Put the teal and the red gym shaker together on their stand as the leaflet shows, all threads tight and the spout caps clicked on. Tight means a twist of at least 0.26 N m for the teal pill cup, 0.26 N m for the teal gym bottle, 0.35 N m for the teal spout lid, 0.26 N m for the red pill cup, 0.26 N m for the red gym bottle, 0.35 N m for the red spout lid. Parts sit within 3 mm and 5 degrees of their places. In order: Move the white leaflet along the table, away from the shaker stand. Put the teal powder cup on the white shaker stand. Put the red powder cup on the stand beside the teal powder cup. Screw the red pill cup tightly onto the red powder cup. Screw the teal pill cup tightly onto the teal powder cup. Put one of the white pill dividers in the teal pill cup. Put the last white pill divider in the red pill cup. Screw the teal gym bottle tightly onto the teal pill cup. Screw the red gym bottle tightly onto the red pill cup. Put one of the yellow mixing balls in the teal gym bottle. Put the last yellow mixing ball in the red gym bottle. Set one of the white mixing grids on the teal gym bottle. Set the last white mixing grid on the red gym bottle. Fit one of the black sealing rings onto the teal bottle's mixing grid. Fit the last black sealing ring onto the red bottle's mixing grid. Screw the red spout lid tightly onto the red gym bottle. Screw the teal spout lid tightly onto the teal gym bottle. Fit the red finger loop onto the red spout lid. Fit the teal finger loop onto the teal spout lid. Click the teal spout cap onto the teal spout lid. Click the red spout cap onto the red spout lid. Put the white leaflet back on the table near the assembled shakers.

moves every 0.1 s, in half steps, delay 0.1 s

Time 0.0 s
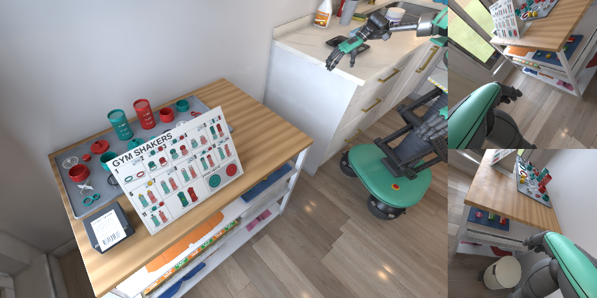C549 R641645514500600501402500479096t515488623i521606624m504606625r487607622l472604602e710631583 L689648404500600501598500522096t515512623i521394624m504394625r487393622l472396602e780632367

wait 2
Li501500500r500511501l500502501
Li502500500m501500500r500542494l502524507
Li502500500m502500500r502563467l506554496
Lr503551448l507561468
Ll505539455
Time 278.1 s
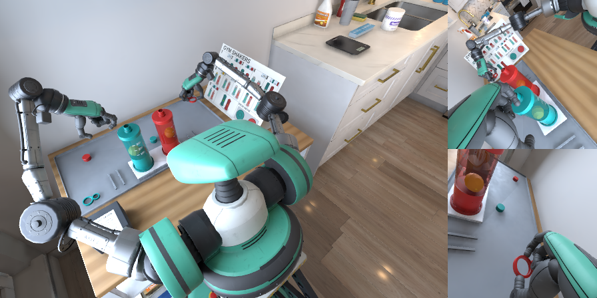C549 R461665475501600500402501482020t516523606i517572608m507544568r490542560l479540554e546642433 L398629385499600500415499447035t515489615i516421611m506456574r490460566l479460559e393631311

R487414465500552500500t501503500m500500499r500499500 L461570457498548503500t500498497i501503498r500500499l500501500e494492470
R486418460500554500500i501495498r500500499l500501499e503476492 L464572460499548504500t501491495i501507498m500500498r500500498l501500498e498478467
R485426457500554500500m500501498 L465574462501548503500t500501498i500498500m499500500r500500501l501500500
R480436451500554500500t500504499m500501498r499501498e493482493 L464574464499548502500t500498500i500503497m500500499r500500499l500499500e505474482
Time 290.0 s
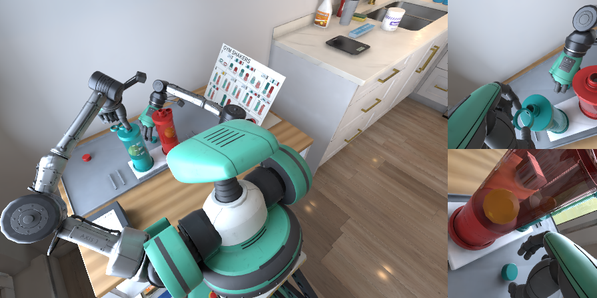C549 R416681436478597509463500407049t515515624i523578626m506579626r490540566l479539560e506648420 L413630394507600494572491431020t517478607i517431608m506455564r490458557l478459552e402610304

L494506513
L499500504500498500500
hold
L501498498
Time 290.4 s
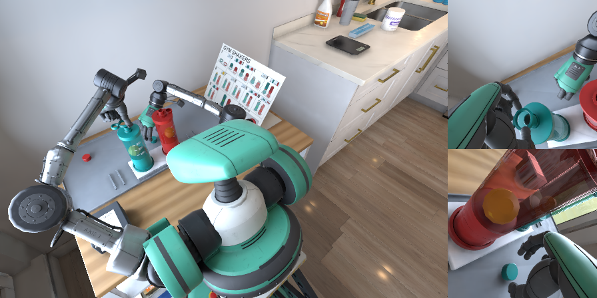C549 R416681436478597509462500407049t515515624i523578626m506579626r490540566l479539560e506648420 L411632399507600495579491439020t517478607i517431608m506455564r490458557l478459552e403609308

hold
hold
hold
L499498497
hold
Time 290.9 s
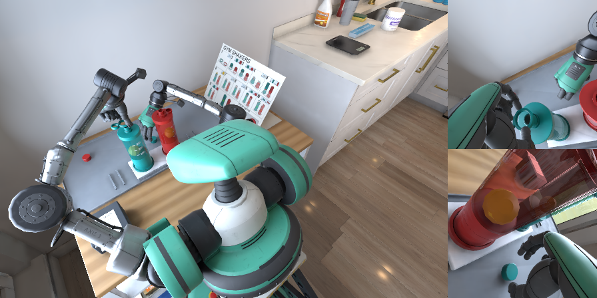C549 R416681436478597509462500407049t515515624i523578626m506579626r490540566l479539560e506648420 L411632399507600495579491440020t517478607i517431608m506455564r490458557l478459552e403609308

hold
hold
R497500501 L502508501
R494500501 L502520501
R493506500 L500526500500498500500
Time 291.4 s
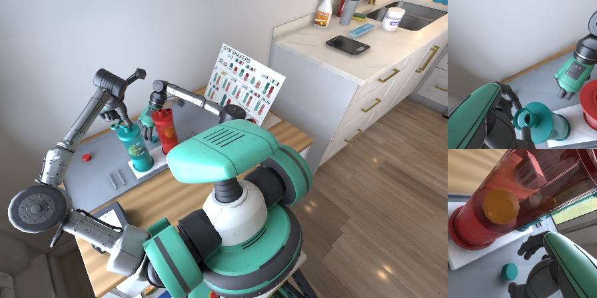C549 R416681436478597509462500407049t515515624i523578626m506579626r490540566l479539560e505648420 L411633399507600495579491440020t517478607i517431608m506455564r490458557l478459552e402610308

R493514500 L500528500
R494522501 L500528500
R496524502 L501524498e496504495
R499524502 L501516498e499500494
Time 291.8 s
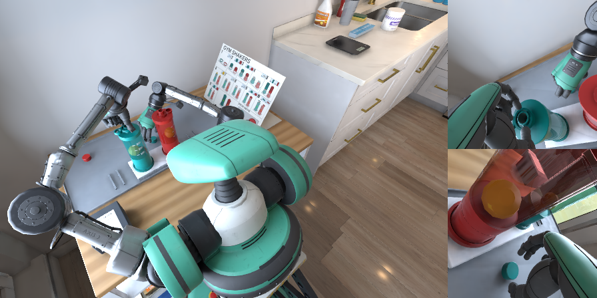C549 R415683436478597509462500407049t515515624i523578626m506579626r490540566l479539560e503649419 L411638399507600495580491440020t517478607i517431608m506455564r490458557l478459552e401612307

R500520500 L500510500
R500514500 L500508500
R500510500
hold
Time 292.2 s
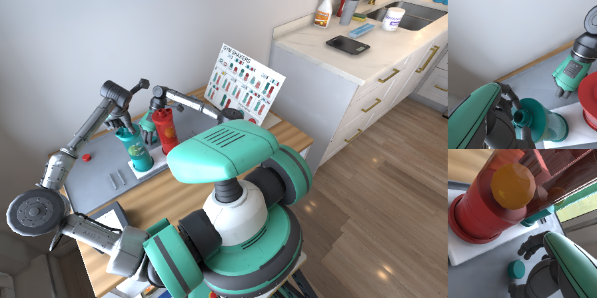C549 R415688436478597509462500407049t515515624i523578626m506579626r490540566l479539560e503651419 L411641399507600495580492440020t517478607i518431607m506455564r490458557l478459552e401612306

hold
L500504500
hold
hold
L500500500
L500498500
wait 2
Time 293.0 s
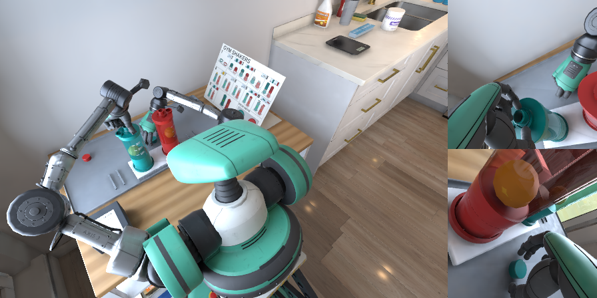C549 R415689436478597509462500407049t515515624i523578626m506579626r490540566l479539560e504652419 L411641399507600495580491440020t517478607i518431607m506455564r490458557l478459552e401612307

Rt500506501i500494500m500494500 Lt500499499i500503499
Rt500512501i500488500m500488500 Lt501500500i500501500
Rt500512500i500487500m500487500 Lt500501500i500499500
Ri500494500m500494500 Lt499502500i500498500
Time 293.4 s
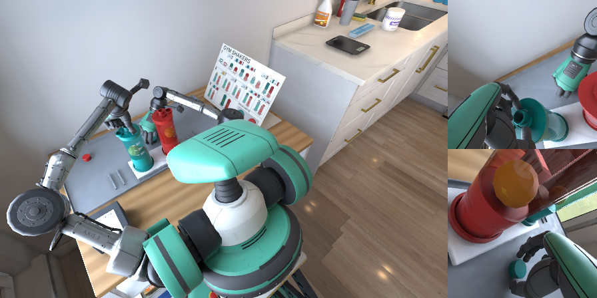C549 R415689436478597509462500407033t515522625i523570626m506570626r490540566l479539560e504651419 L411641399507600495580491440020t518478607i517431607m506455564r490458557l478459552e401612307

Rt500502499m500499499 Lt499503500i500497500
Rt501513496i499494498m500494497r500500498l500500499 L501498498t499504500i499495500m500500501r500500501l500500501
Rt502524492i499488496m500488495r500500497l500500497 Lt499504500i499494500m500501505r500500503l500500503
Rt503532489i498484495m499485494l501500497 Li499495500m500501507r500501504l500500503
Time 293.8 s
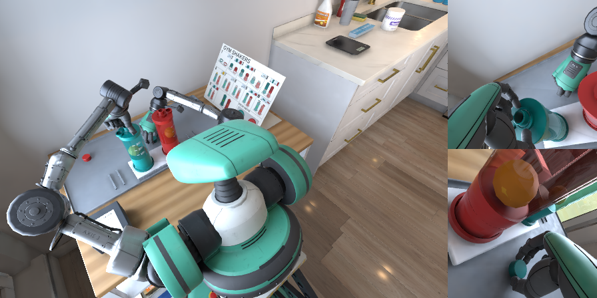C549 R415689436478597509462500407026t515526624i523567626m506568625r490540565l479539559e504651419 L411641399507600495580491440026t517482607i517427607m506455565r490458558l478459553e401612307

Rt503527491i498486496m499487495r500500497 Lm500501507l501502505
Rt502520494i498490497m499489496r500500497l501501497 Lm500500505r500502504l500501502
R500494500 L500492500m500500503l500500502
R500484500r500500497l500500498 L500476500m500500502r500500502l500500502
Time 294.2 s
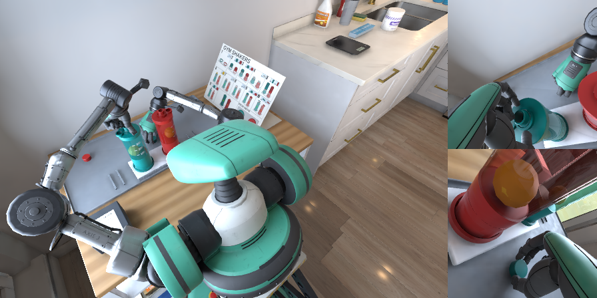C549 R415689436478597509462500407025t515527624i523566625m506567625r490540562l479539556e504651419 L411641399507600495580491440029t516484607i516423607m506457573r490460563l478460557e401612307

R501474498r500500497l500500498 L500460500r500500502
R501466498 L501448498
R501466498m500490496r500501497l500501498 L501448498r500500502
R501474498 L501462498r500499501l501501501
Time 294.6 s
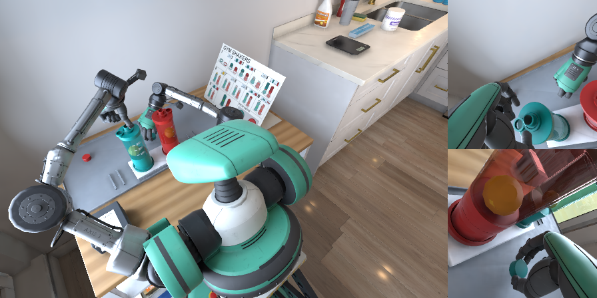C549 R415683436478597509462500407025t515527624i523566625m506567625r491540559l479540553e503649418 L411631399507600495580491440029t516484607i516423607m506457574r490461565l478460559e402610308

R500484500 L500478500
Ri499489497r499501499l500501499
hold
L501500498
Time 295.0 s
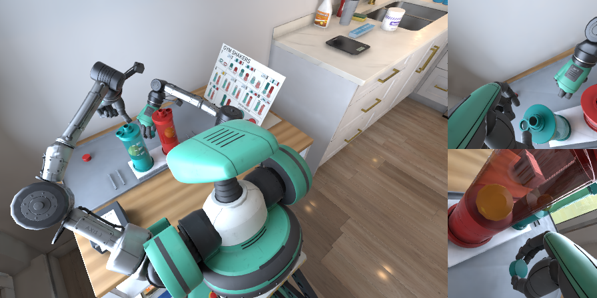C549 R415680436478597509462500407025t515527624i523566625m506567625r490541557l479541552e502647418 L411627399507600495580491440029t516484607i516423607m506457574r490460566l479461560e404608309

Rr500502499l500501499
Lt500500501i500499502m500500501
Lt501504508i500493511m499499512
Lt502513515i502482516m499490532
Lt499523514i504475512m499462546
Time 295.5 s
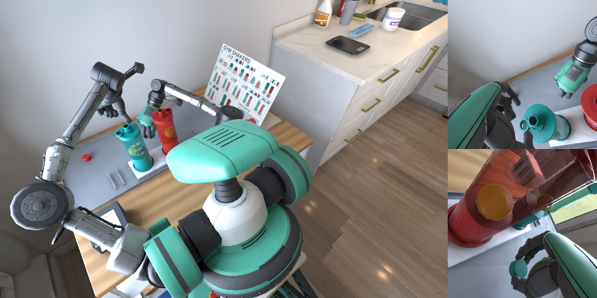C549 R415680436478597509462500407025t515527624i524566625m506567625r490543556l478542551e502647418 L411627399507600495580491440034t517486612i516418615m506457582r490460566l479461560e404608309

Lt498522508i506482506m501441537
Lt499514502m501456519
Lt499505500i504499501m501475502
Lt500502499i502499500m501489499
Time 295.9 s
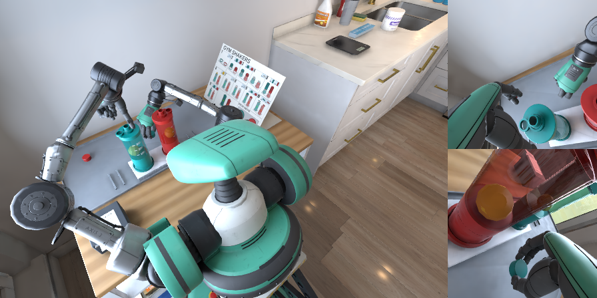C549 R415680436478597509462500407025t515527624i524566625m506567625r490543556l478542551e502647418 L411627399507600495580491440096t516511624i522395624m506403626r490460566l479461560e404608309

hold
hold
L490498501t500495502i500502501m500502500
R501496498 L475496505t499489502i500508501m500508500e501498498
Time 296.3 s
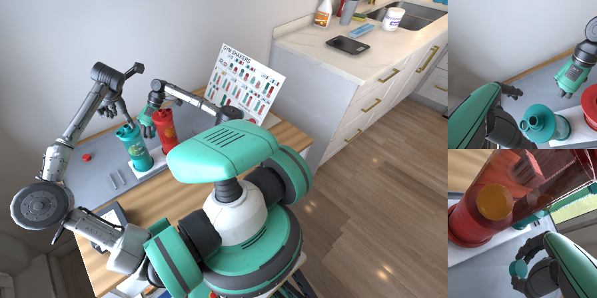C549 R415680436478597509462500407025t515527624i524566625m506567625r490543556l478542551e502647418 L411627399507600495580491440096t516512623i524394624m507394625r490460566l479461560e404608309

R501486498502502501500 L451496509501500503500t499486501i500511501m500512500
R500472500502504501500 L433500511t500489500i500512500m500512500
R500448500500514500500 L417512513502500501500i500511500m500512500
R499424497500524500500 L407526513503500502500i500511500m500512500
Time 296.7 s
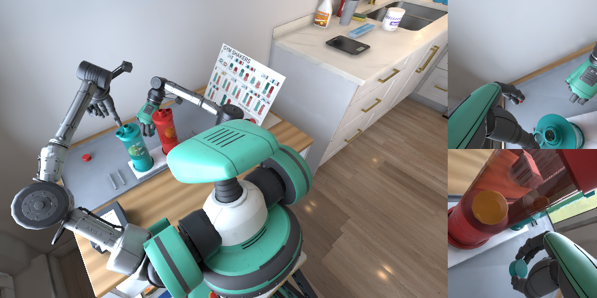C549 R415676436478597510460500408025t515527624i524566625m506567625r490543556l478542551e503646418 L399627401506600495580492440074t515496627i523408625m507408625r490460566l479461560e403609309

R499408497500534500500e524456511 L410542513t500499498i500511500m500512500
R499400497500542500500e523448508 L417556513502500504500t500493500i500504500m500505500
R501396496500544500500e521448502 L425568513504500505500t500490500i500504500m500504500
R499398494500544500500e516448494 L428574510t500493500i500503500m500504499r500500499l500500499
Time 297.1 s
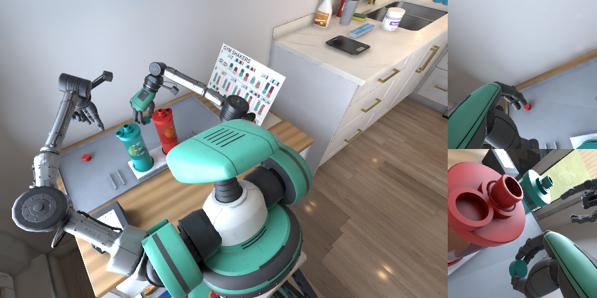C549 R415656436481597516436500423025t515527624i524566625m506567625r490543556l478542551e507637420 L380638404505600496580494440058t515492625i523419626m507419625r490460566l479461560e399615309

R498400492500544500500 L434578509502500504500t500501500i500502500m500502500r501500500l500500499
R497404486500546500500 L436580510502500504500t500498500i500501500r500500501l501500500e485532497
R495412471502548501500 L438580510502500504500t500491499i500505499m500503499r500500499l500500499e487532498
R496426455502550501500 L438580507502500504500t500499500i501500500m500499500r499500500l500500501e487534501
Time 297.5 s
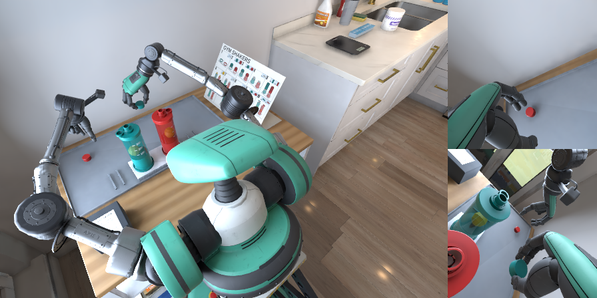C549 R414634434488597521414500449025t515527624i524566625m506567625r490543556l478542551e510626418 L365655407502600497579496439051t515488625i523421626m507422625r490460566l479461559e395623309

R496446437502550501500 L440584508503498502500t499500500i500499500m500499500e488536504
R494464422500548500500t503523493i498487496m500488496 L444582509505498503500t500502500l500500501e489536505
R493482409500548500500t504526491i498486495m500487495 L452574507e492532509
R493494405500548500500t504529489i498484494m500486494 L462562506
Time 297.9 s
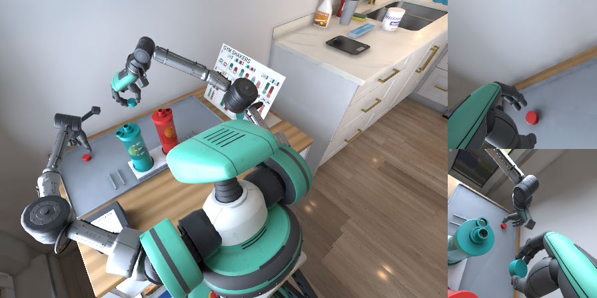C549 R413624419496597524401500483025t515527624i524566625m506567625r490543556l478542550e512616414 L353673408501600499580499440049t515485624i523421625m507421625r490460566l478461560e393630310

R495500410502540501500 L475540505
R496508426500532500500i497485495 L484526502501500503500
R498506446499520502500i497485495 L493512500
R499504466500508500500
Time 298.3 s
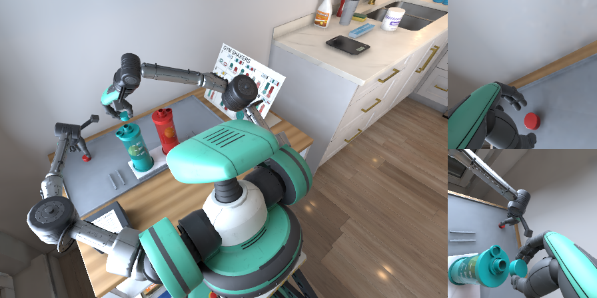C549 R412625401502597525401500510024t515527624i524566625m507567625r490543556l478542551e511609408 L348681409500600500580500440049t515485624i523421625m507421625r490460566l478461560e392635312

R501502484498502499500
R501500496t503522493i498488496m499490496
Rt503520494i499489497m499491497
hold
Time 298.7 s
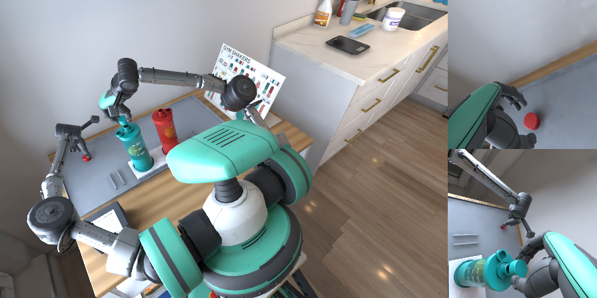C549 R412625398503597524401500513025t516526624i523566625m506567625r490543556l478542551e510608407 L347681409500600500580500440049t515485624i523421625m507421625r490460566l478461560e392635312

R500502500
R500508500 L500498500
R500516500 L497500501
R501520498 L494508501
